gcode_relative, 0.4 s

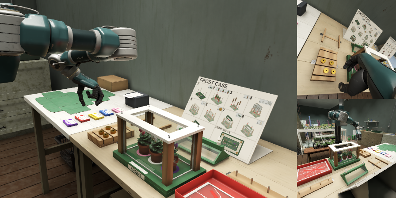R 408 107 203, 1 -1 -100, 92 -40 1, 40, tips 15 19 125, 24 75 125, 6 75 125, -10 40 66, -22 39 60. Base. Camera -78 -881 565, 60 74 -30, 78 -63 1

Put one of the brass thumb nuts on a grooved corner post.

G91 G1 X-0.4 Y6.7 Z-88.6 A0.1 B-0.2 C-6.4 S40.5
